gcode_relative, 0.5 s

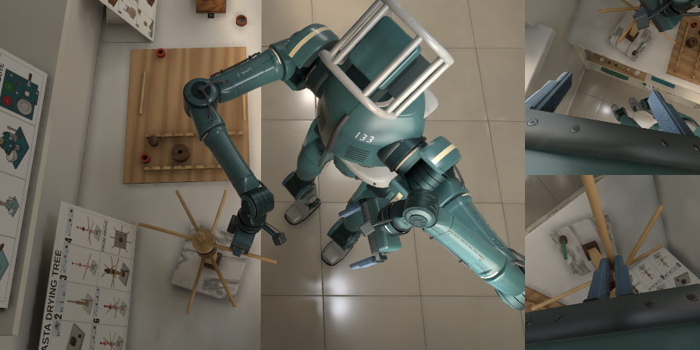R 500 37 292, 39 9 -92, 77 51 38, 9. L 313 218 475, 46 -27 -85, -52 -85 -1, 110. Base. Camera 652 295 1614, -24 -26 -94, -76 65 1

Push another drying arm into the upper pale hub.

T1 G91 G1 X0.3 Y-0.2 Z-0.3 A0.0 B0.0 C0.0 S0.0
